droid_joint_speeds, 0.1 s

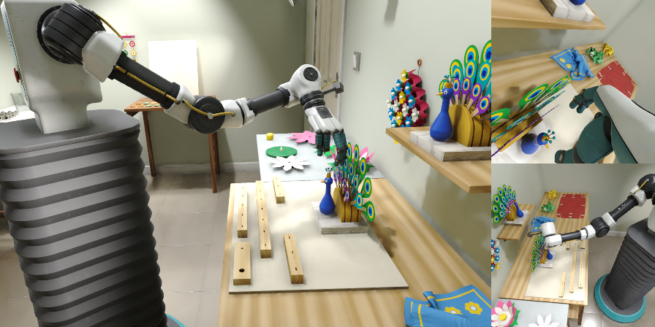R joints 47 8 53 -33 -102 89, 557 -414 1000, 0 -1 -100, -20 -98 1, 70, tips 15 4 124, 24 89 125, 6 89 125, -10 40 66, -21 40 59. Torso joints 445. Base. Camera -149 -1041 1332, 53 77 -35, 82 -57 -4

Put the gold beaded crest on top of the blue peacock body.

[-0.69, 0.42, 1.24, 0.38, -0.15, -0.49, 0.27, 0.000, 0.000, 0.000, 0.000, 0.000, 0.000, 0.000, 0.000, 0.000, 0.000, 0.000, 0.000, -0.003, -0.010, 0.010, 0.000, 0.000, 0.000, 0.00]
